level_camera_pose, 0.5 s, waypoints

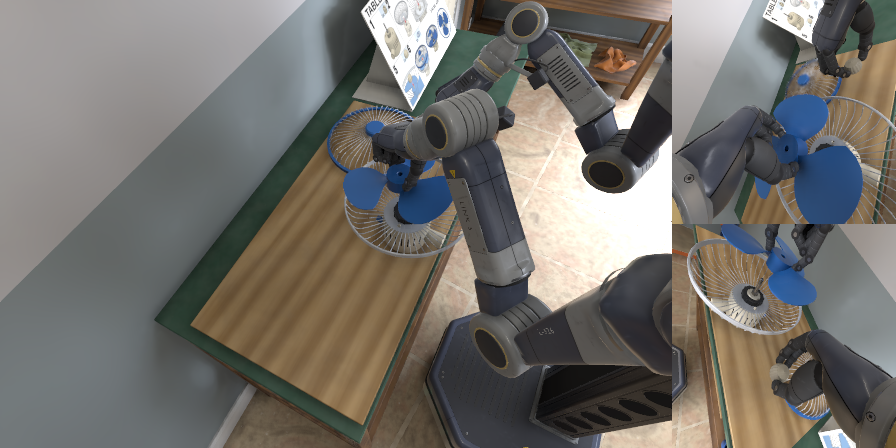R 195 604 615, 0 100 0, -95 0 -30, 25, tips 15 26 124, 24 65 125, 6 66 125, -10 43 56, -22 41 51. L 64 536 457, -14 99 -4, 35 1 -94, 27, tips 15 -17 124, 15 -73 125, 6 -45 63, -10 -42 56, -22 -42 51. Base. Camera 757, -8 83 55, 100 10 0
R549651404500600500405500470025t500500500i500500500m500500500r500500500l500500500 L516634364486599496535501406027t500500500i500500500m500500500r500500500l500500500 B500500500

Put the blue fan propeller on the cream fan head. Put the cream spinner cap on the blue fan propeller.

R549648404501600500407500463011t502514496i499492498m500492497 L521639363487599494542500409012t502483497i502516497m500501501r500501500
